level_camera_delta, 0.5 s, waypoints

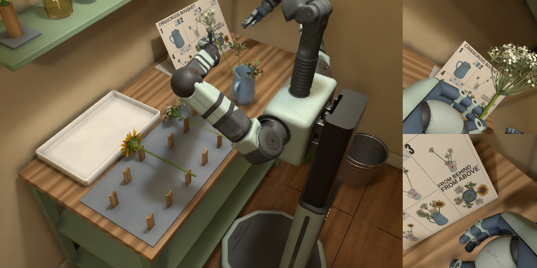R 208 959 1684, -70 41 -58, -15 71 68, 20, tips 12 23 105, 20 56 105, 5 55 106, -9 34 56. L 50 824 1356, 55 1 84, 75 -45 -49, 2, tips 13 -31 105, 20 -47 106, 6 -45 106, -8 -34 53. Base. Camera 1184, 0 71 70, 100 0 0

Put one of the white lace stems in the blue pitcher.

R500501501500500500501t500500500i500500500m500500500r500500499 L548507568522509514498t500497499i500501500m500502499r500500501 B500500500
